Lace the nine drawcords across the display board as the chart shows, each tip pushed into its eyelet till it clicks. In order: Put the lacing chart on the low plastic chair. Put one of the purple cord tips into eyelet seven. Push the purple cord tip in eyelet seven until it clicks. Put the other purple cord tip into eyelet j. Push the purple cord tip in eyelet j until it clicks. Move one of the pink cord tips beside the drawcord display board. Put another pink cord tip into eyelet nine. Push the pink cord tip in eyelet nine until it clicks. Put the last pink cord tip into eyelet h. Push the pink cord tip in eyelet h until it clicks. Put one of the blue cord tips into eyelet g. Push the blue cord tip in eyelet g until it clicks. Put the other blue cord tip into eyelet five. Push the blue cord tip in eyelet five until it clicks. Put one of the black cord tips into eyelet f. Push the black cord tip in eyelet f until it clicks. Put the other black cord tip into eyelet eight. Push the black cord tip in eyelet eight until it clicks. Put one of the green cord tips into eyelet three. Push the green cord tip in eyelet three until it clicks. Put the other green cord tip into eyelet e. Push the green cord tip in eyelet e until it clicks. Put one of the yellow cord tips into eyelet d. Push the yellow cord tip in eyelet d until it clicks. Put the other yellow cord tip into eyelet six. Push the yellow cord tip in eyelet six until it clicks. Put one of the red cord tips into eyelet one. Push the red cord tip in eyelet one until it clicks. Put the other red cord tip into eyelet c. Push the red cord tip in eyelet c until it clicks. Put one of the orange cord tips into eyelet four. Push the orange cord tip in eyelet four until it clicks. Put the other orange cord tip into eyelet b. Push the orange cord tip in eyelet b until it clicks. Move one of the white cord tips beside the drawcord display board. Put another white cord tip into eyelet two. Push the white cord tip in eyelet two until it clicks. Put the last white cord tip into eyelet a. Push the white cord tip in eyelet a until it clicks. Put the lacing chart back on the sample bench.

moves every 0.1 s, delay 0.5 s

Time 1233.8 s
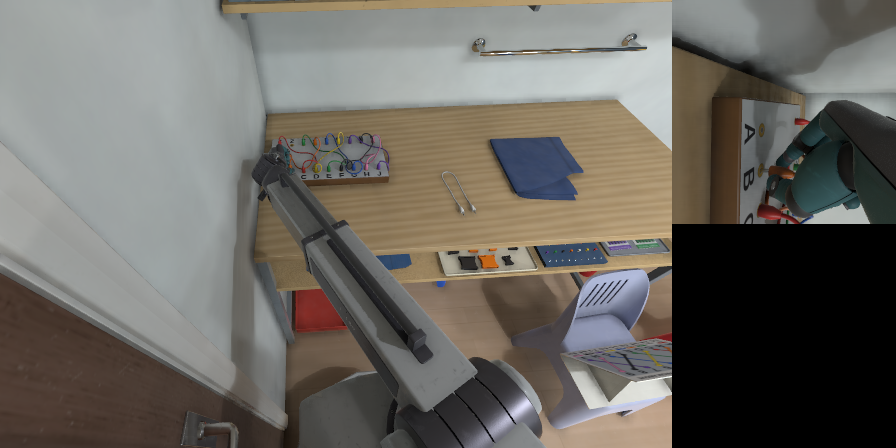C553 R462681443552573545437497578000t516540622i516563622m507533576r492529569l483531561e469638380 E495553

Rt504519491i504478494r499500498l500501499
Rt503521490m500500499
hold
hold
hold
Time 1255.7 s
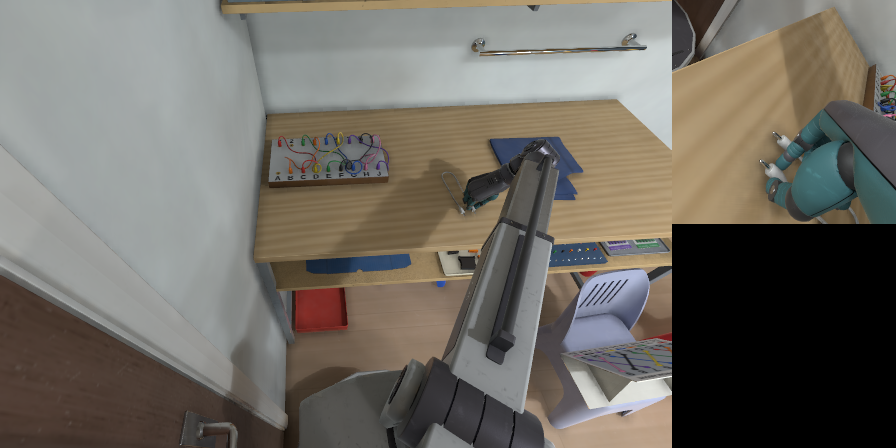C553 R607690411504598518402507483000t515538622i516563622m506536587r491531578l481532570e619635389 E495553

Rt500506499m501498496r500499496l502500496
Rm500498496r500499496l501500496
Rm500498496r500499496l501500497
Rt500507498i500495499r500499496l500500497
hold
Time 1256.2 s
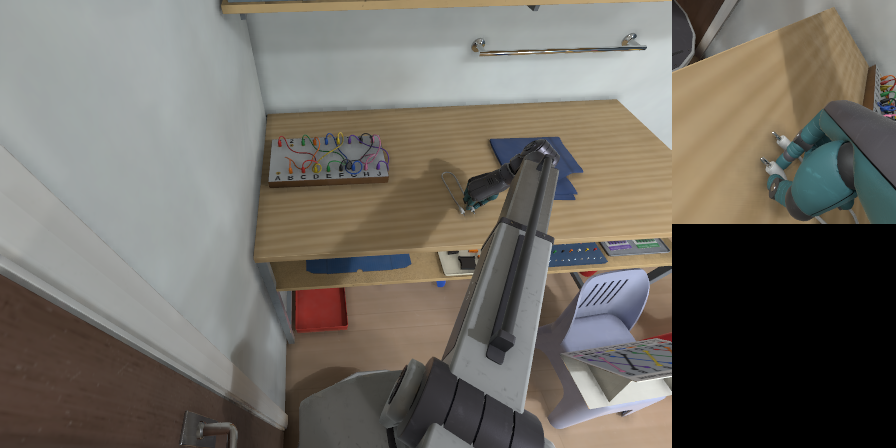C553 R607690411504598518402507483000t516540621i516563622m506535583r492530574l483531566e619635389 E495553

Rm500499496r500500496
hold
hold
Rm501499496r500500497
hold
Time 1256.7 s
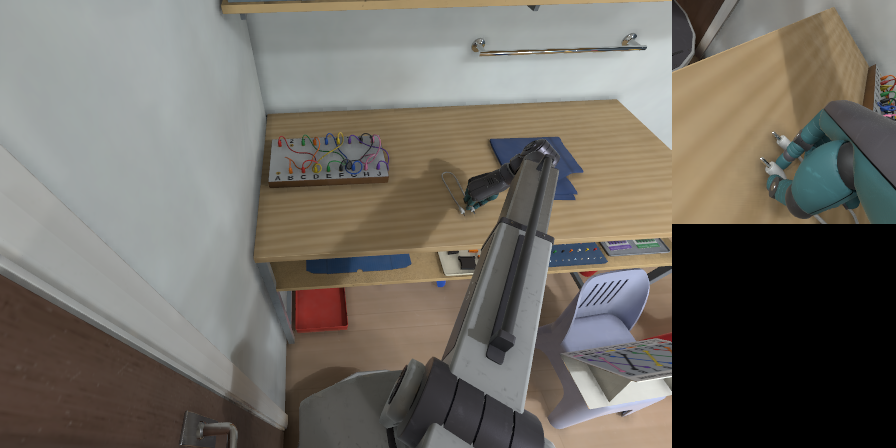C553 R607690411504598518402507483000t515540622i516563622m506534581r492529569l483530560e619635389 E495553

Rm500499496
Rm500499496
hold
Rm500499496
R499500501
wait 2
R500499500
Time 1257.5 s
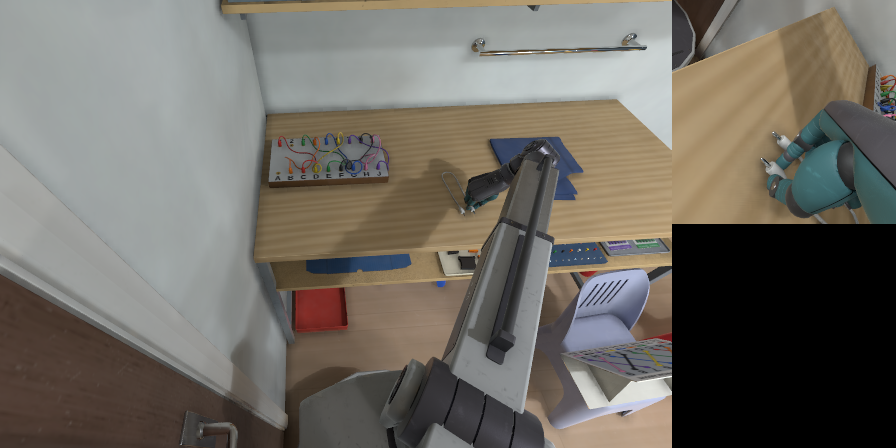C553 R607690411504598518402507483000t515541622i516563622m507533576r492529566l483531559e619635389 E495553

R500497500
R500496500
R500493500501500501500
R500488500504500501500
R499482500506502501500
R498477499508505502500
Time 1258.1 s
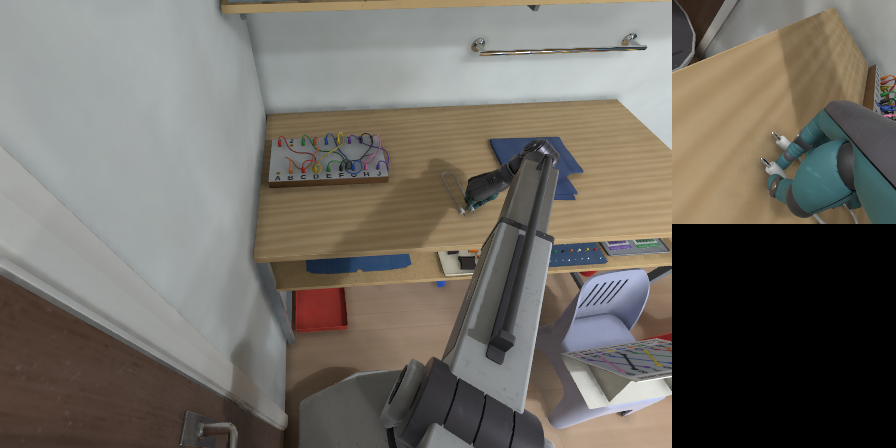C553 R607690411504598518402507483000t515541622i516563622m507533573r492529566l483531559e619634389 E495553

R498473498510508503500
R497472497511512502500
R496473497510514502500
R496474498509514502500
R496477499507515502500
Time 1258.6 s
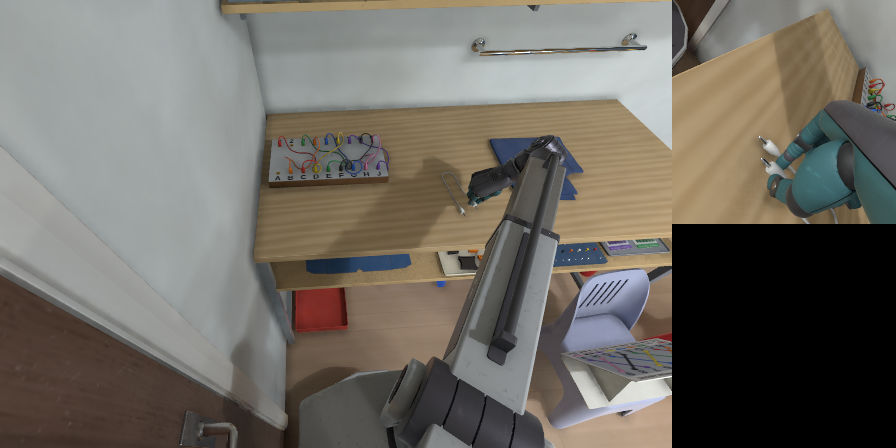C553 R607682411502596527401506487000t515541622i516563622m507533573r492529566l483531559e619628384 E495553

R495478499504516502500
R495478499500515503500
R496478500497515503500
R496478501496515504500
R496479500495515505500
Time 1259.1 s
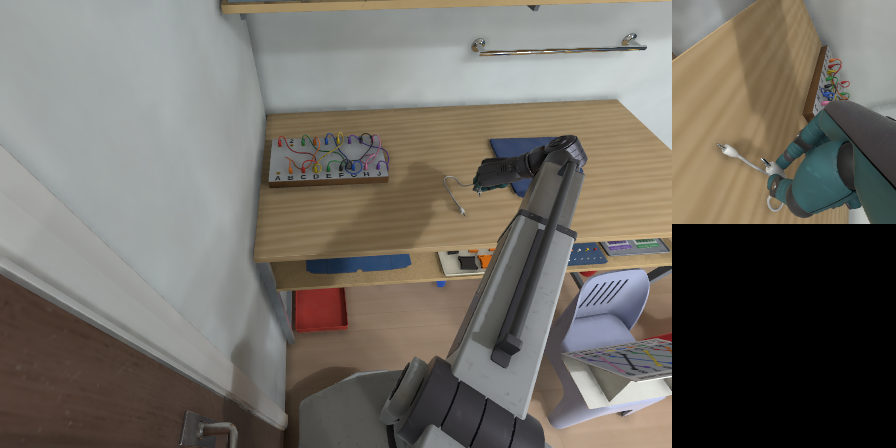C553 R605667410508591541401503514000t515541622i516563622m507533573r492529566l483531559e615618368 E495553

R496479500494515505500
R496479501494515505500
R496479501495515506500
R497479500496515506500
R497479500496515506500
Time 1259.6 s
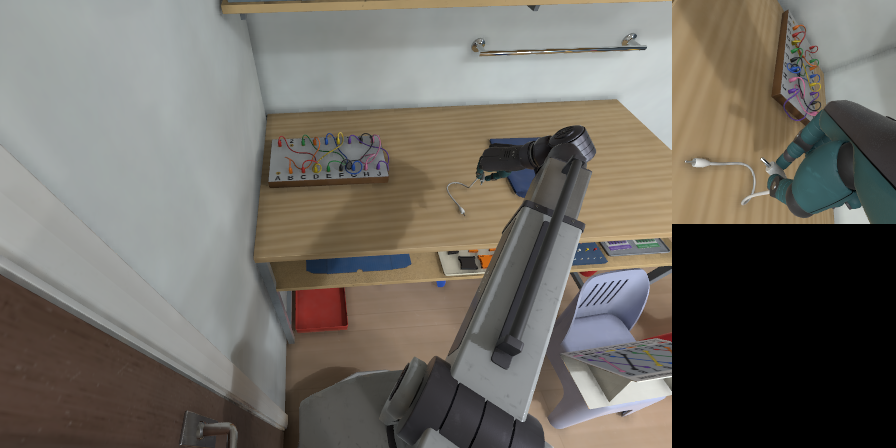C553 R603654409513593533409498542000t515541622i516563622m507533573r492529566l483531559e609608363 E495553

R497478501496515507500
R497478501496515508500
R497478500496514508500
R498479500496513509500
R499480500495513510500
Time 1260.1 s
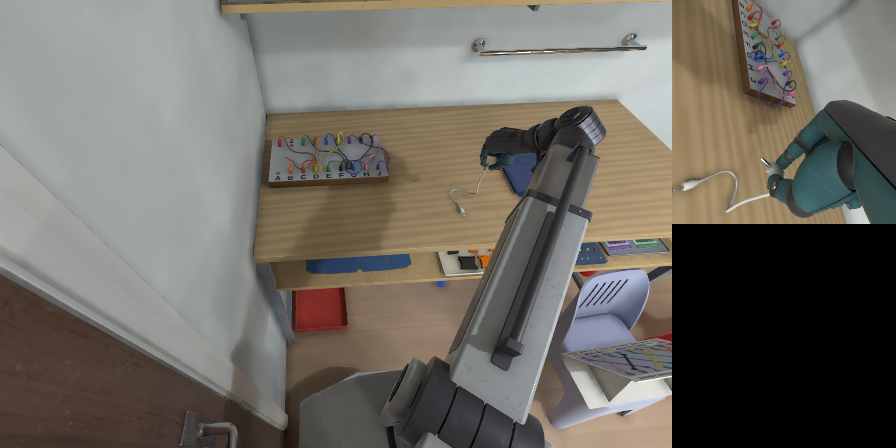C553 R601643409511597520426494567000t515541622i516563622m507533573r492529566l483531559e605598362 E495553

R499481500495512512500
R499481501495511513500
R499482501495510514500
R500483501496509515500
R500483500496508515500
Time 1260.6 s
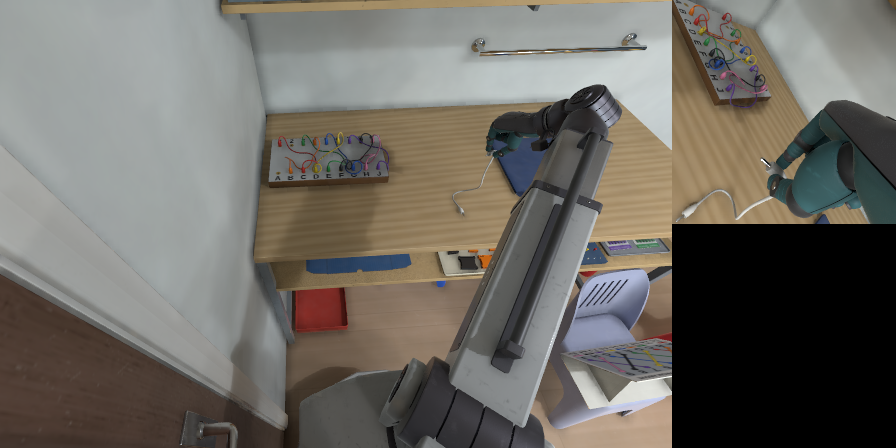C553 R600631408499599510448490585000t515541622i516563622m507533573r492529566l483531559e605589361 E495553

R501483500496508515500
R500483500497509516500
R500483500498509516500
R500481500499509516500
R500479500499509515500
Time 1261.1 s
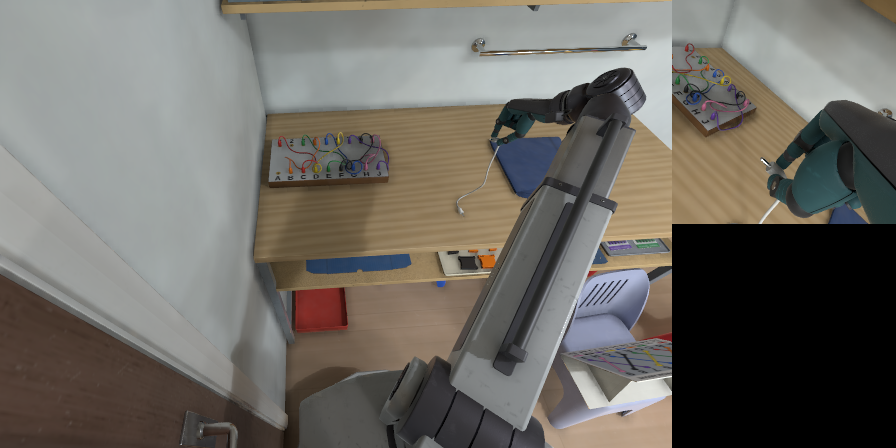C553 R598620408473596504468487594000t515541622i516563622m507533573r492529566l483531559e610583361 E495553

R500476499500510514500
R500472499502511513500
R499468499502512512500
R497465500502513510500
R494463501503513507500
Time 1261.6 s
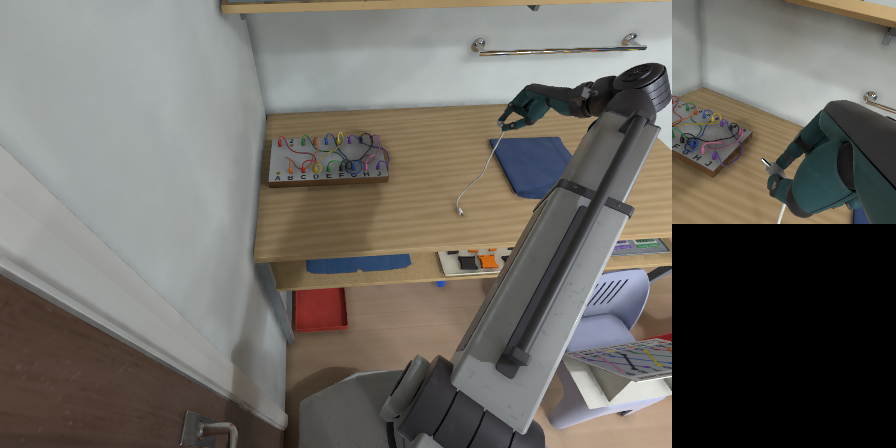C553 R598609407447585508489484598000t515541622i516563622m507533573r492529566l483531559e615580358 E495553

R489465502503512506500
R484472504503510505500
R480482507502506503500
R483491506501503502500
R491497504
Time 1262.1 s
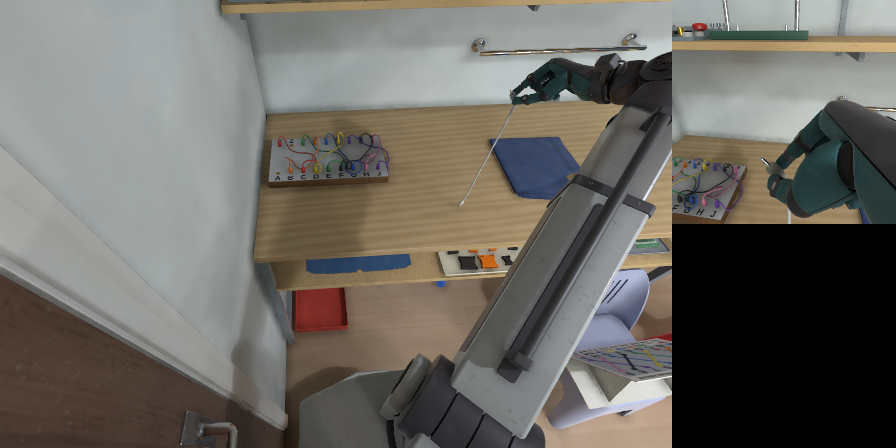C553 R596590407435572525516481597000t515541622i516563622m507533573r492529566l483531559e612571350 E495553

hold
hold
hold
hold
R487500504
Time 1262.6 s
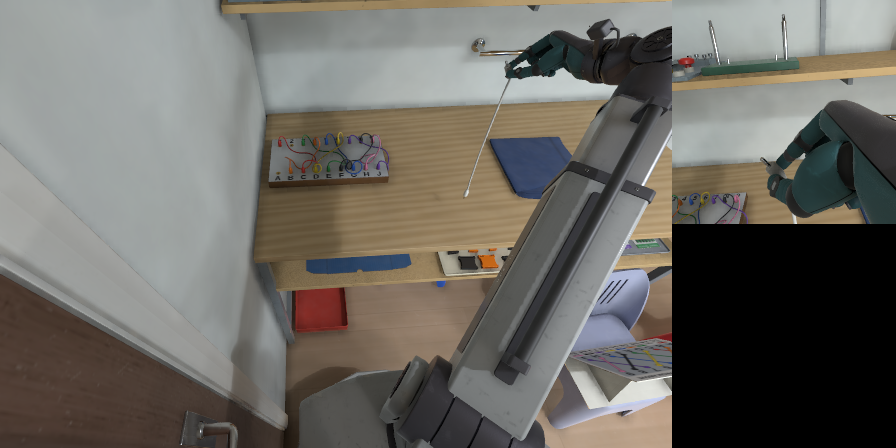C553 R588581409435568534527479594000t515541622i516563622m507533573r492529566l483531559e603566348 E495553

R474500506
R466500508
R462499509
R457500509
R454500509
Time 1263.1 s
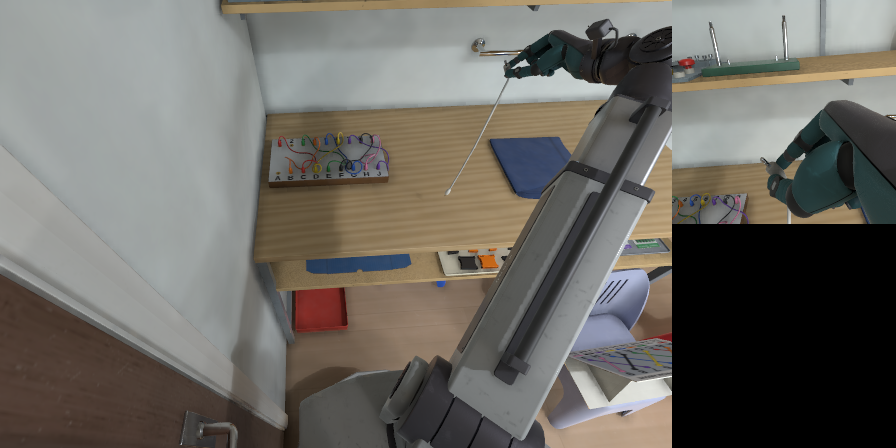C553 R585581410435568534527479594000t515541622i516563622m507533573r492529566l483531559e601566348 E495553

R452500508
R451500507
R450500506
R450500506
R450500505
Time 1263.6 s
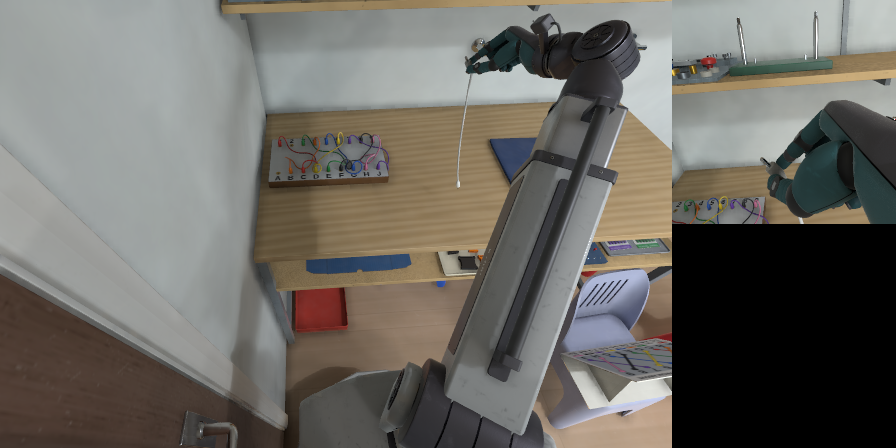C553 R564581414435568534527479594000t515541622i516563622m507533573r492529566l483531559e582566351 E495553

R450500504
R450500503
R450500502
R451500502
R451500502
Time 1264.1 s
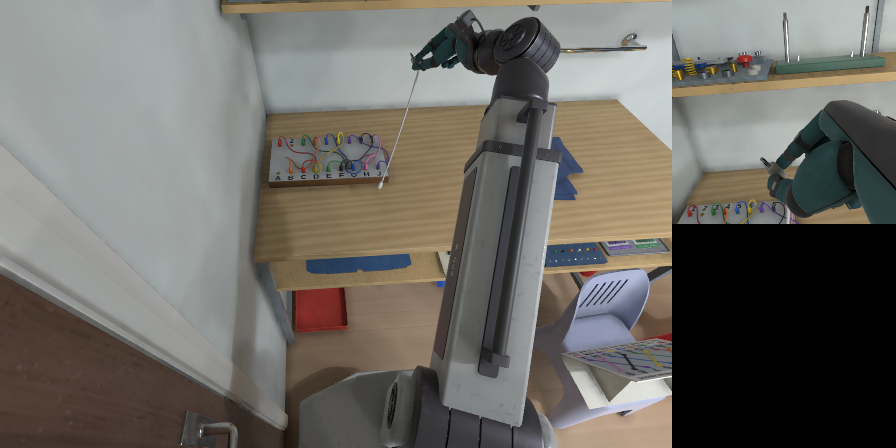C553 R537581417435568534527479594000t515541622i516563622m507533573r492529566l483531559e560567352 E495553

R451500501
R450501500500500501500
R450500500
R451500499
R452500499
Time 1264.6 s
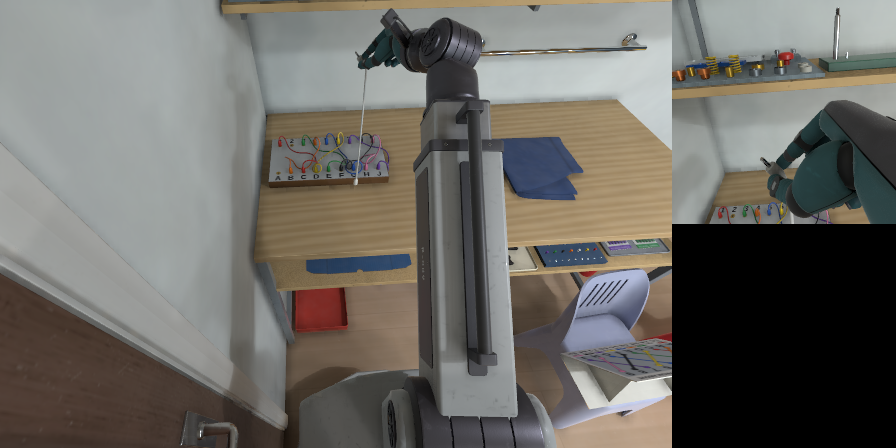C553 R509581418435568534527479594000t515541622i516563622m507533573r492529566l483531559e537567353 E495553

R453500498
R455500497
R458500497
R463500497
R467500497
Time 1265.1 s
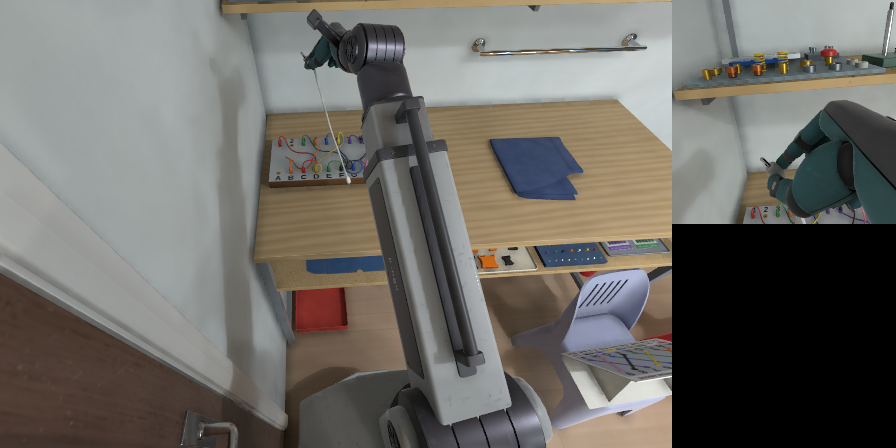C553 R481581417435568534528479594000t515541622i516563622m507533573r492529566l483531559e515567353 E495553

R472500497
R477500498
R481499499
R484499498
R489500498
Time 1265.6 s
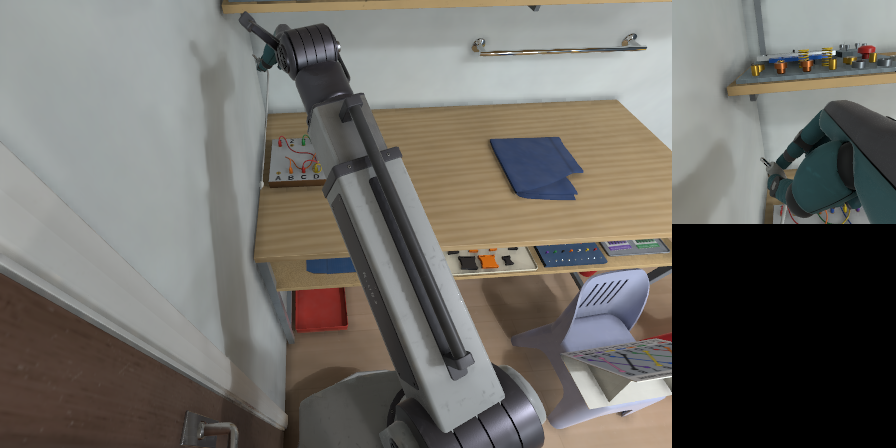C553 R458581415435568534528479594000t515541622i516563622m507533573r492529566l483531559e496566352 E495553

R493500499
hold
R500500501
hold
hold
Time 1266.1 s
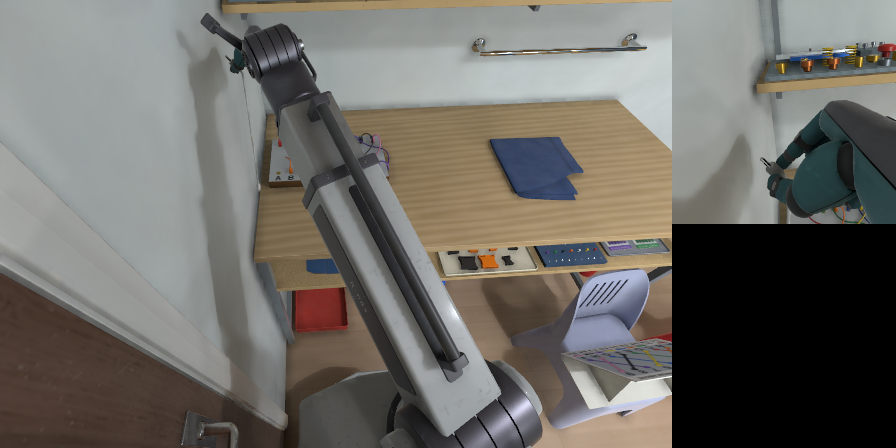C553 R447581414435568534528479594000t515541622i516563622m507533573r492529566l483531559e487566351 E495553

hold
hold
hold
R502499502
hold
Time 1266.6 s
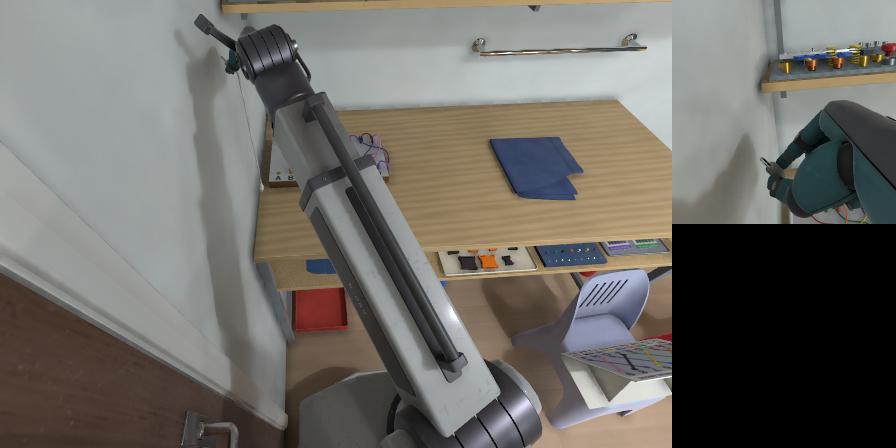C553 R446581413435568534527479594000t515541622i516563622m507533573r492529566l483531559e486566351 E495553

R502500501
hold
hold
hold
R502506501
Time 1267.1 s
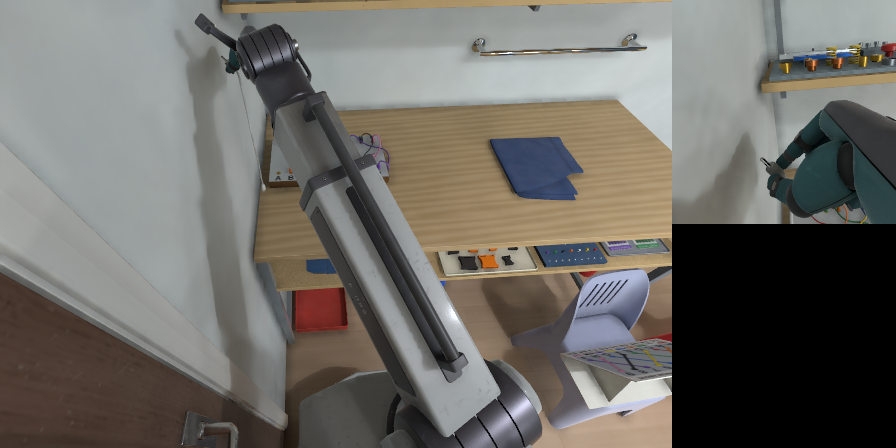C553 R447581414435568534527479594000t515541622i516563622m507533573r492529566l483531559e486566351 E495553

R502514501500500499500
R502524502499500499500
R505531502498499498500
R514536503498499497500
R525539504497499496500
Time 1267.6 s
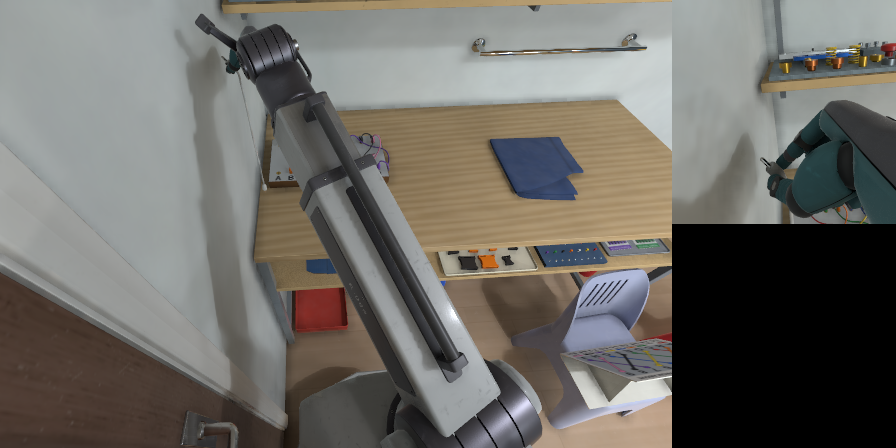C553 R447582413435568534527479594000t515541622i516563622m507533573r492529566l483531559e486567351 E495553

R536535505497499495500
R545527506497499494500
R549522506496498494500
R549520506496498493500
R548522507496498491500
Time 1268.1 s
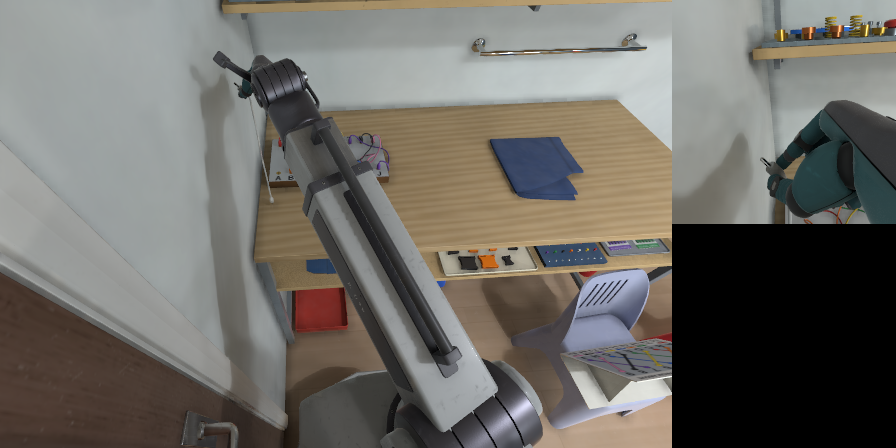C553 R452600414438572531525480595000t515541622i516563622m507533573r492529566l483531559e491580351 E495553

R547524507495498491500
R546526506495497490500
R546527506495497489500
R545528507495497489500
R543529507495496489500
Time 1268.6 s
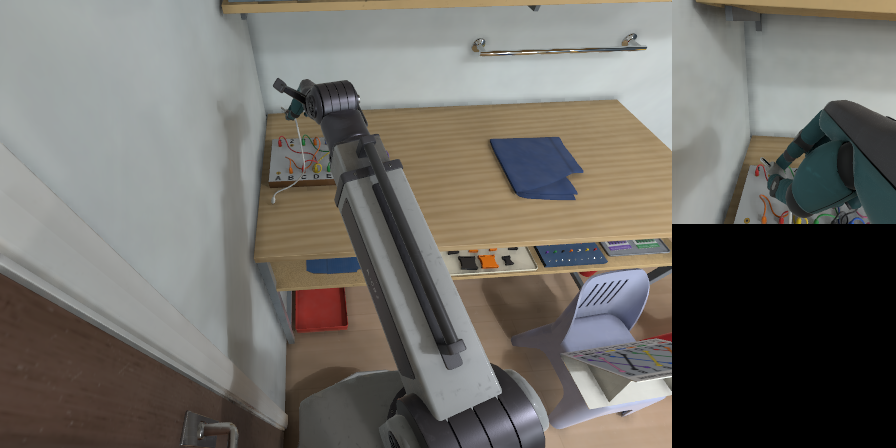C553 R478613417446581524519484597000t515541622i516563622m507533573r492529566l483531559e510587355 E495553

R542531506495496488500
R541532506496496487500t499506497i501494499
R538535505495496486500
R531537505495495485500
R510540502496494485500
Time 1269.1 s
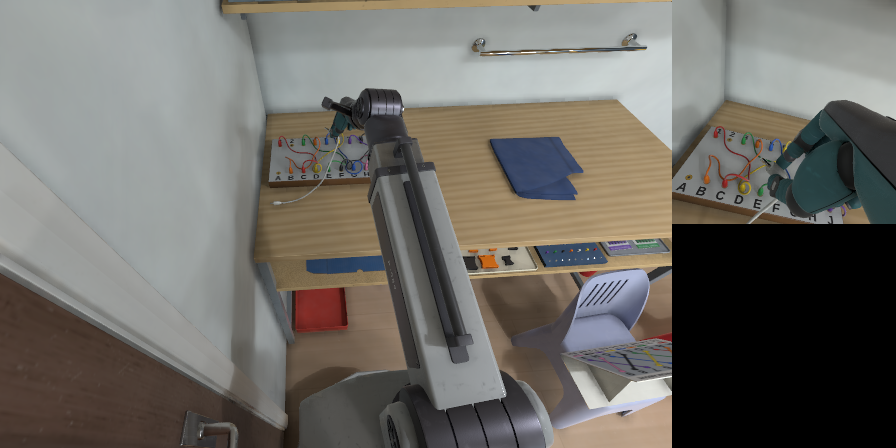C553 R503629419461591513510490599000t515541622i516563622m507533573r492529566l483531559e527593361 E495553

R487543498496494485500
R472542494496495485500
R465540493497495487500t502505498
R463539492498495489500
R463539492498495490500
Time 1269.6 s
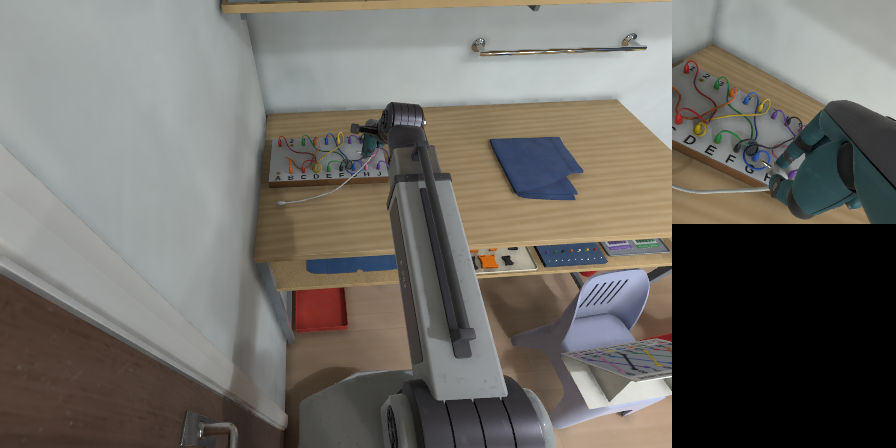C553 R520649421485599502498497600000t514541621i516564622m507533573r492529566l483531559e533604367 E495553

R467538493498495491500
R474537495499496492500
R483533497499497495500
R490527498
R496519499500500499500
